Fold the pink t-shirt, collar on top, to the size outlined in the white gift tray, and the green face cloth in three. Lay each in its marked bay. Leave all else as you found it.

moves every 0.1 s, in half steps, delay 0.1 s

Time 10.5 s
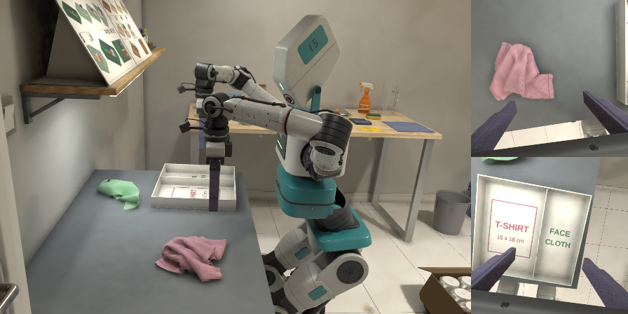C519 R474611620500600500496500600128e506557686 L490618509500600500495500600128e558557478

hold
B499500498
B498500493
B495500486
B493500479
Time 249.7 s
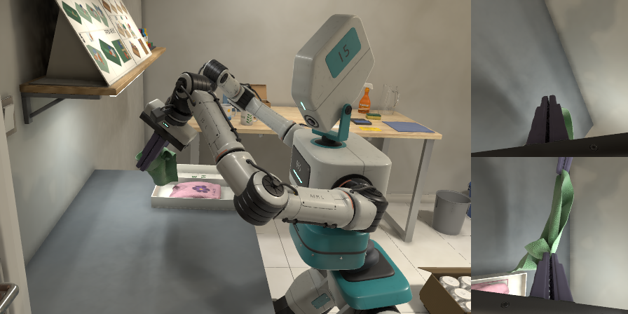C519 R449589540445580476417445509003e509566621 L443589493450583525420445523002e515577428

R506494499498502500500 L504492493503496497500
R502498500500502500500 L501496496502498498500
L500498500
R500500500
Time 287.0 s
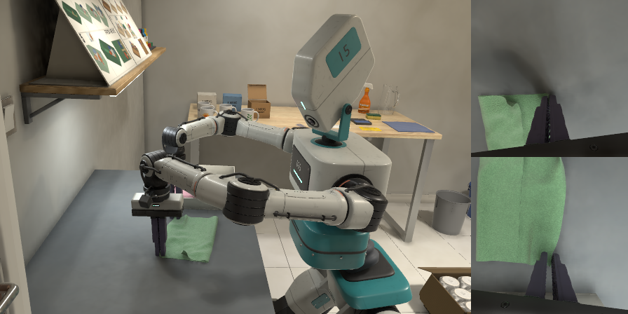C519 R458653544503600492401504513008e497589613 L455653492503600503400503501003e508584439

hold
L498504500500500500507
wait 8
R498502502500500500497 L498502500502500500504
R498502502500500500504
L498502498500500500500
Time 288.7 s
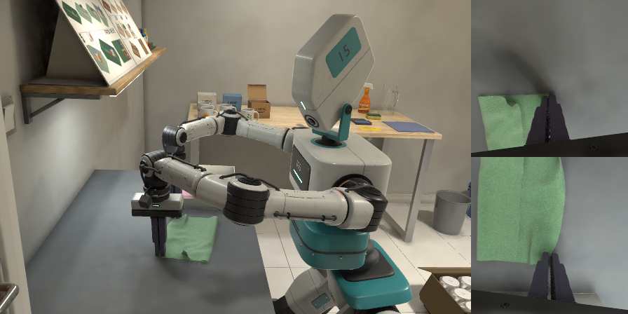C519 R458652544503600492401503513006e497589613 L455653492503600503400503501003e508584438

hold
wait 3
R498500500 L500498500500500502500
R500494500500500502500e503488503 L500492500
R502484500501498506500 L502484500501500504500e508484492
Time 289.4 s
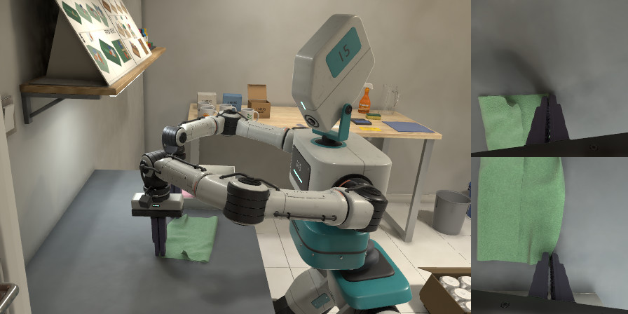C519 R458652544503600493401504513005e497589612 L455653491503600503400503501003e508584438

R504476499500498508504 L506476501500502508500
R509468498502498511504 L512470501500502510500
R513468499501498513500 L514470501501502513500
R519470498501498513500 L518474500503504513500
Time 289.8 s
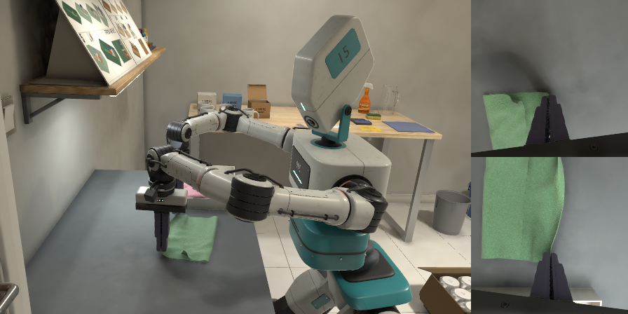C519 R459647544497600493401498512002e498585614 L457648491497600503400497502003e511580435

R527476498501498513500 L525478499503504515500
R533480497503498515500 L529482498503504515500
R538482496503498515500 L531484497503504515500
R540488496501498515500 L531492497503504515500
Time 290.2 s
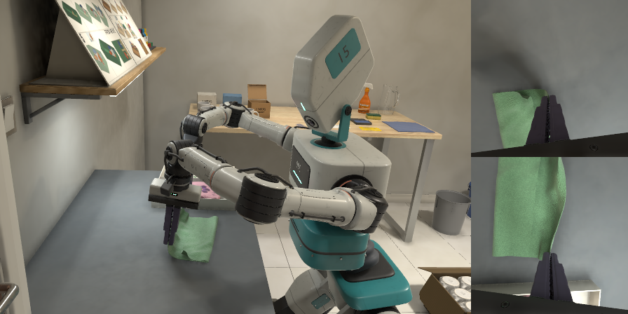C519 R465642544486599494401487510002e501581618 L462643491486599505401486504003e516577427

R539496498501498515500 L529498496503504515500
R539504498503498515500 L529502498503504515500
R538508496502498517500e507486506 L527506498503504515500
R538512496502498517500 L527510498503504515500
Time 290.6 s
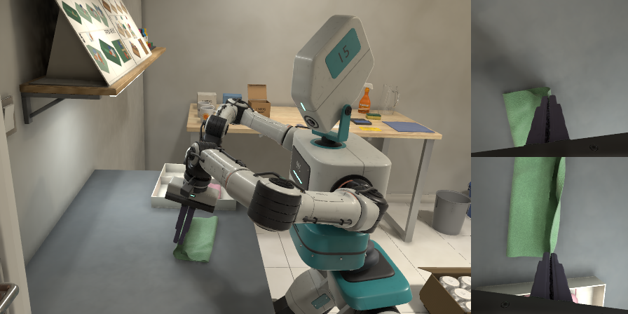C519 R473640543474597495404475508002e503579621 L468642491474596508404474507003e521577419

R535516498502498517500 L527512498503504515500
R531520499500500516500 L525516497503502515500
R529524498501500515500 L523518497501502513500
R525524499502500511500 L521520498502502511500e513502487
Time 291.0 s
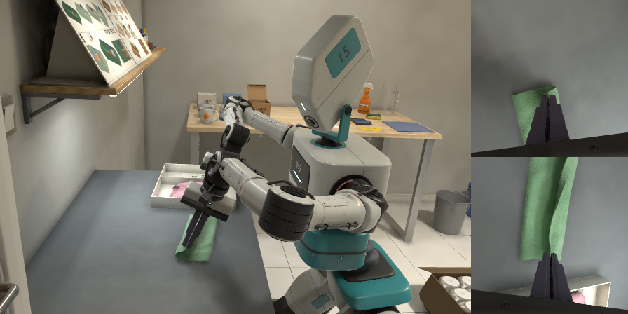C519 R481643543461592496408462507002e503577621 L474644490463592510408462508003e526578413

R518522500502500509500 L518520500502500511500e508504492
R513518499501500506500 L513514499
R506512499 L508510500501500504500
hold
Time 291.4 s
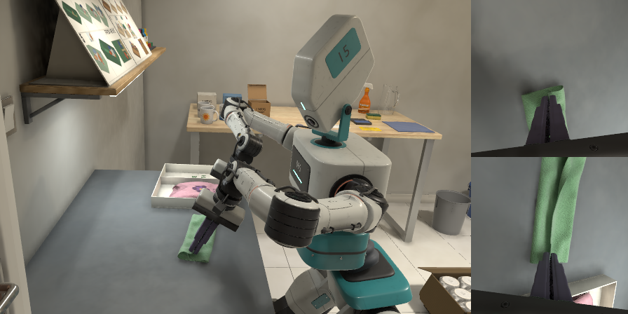C519 R485648543455589496411455507002e502578618 L478648490456589511411455508003e528579411

R500502500500500500500
hold
hold
R502500500499500496514 L502500498499502496513
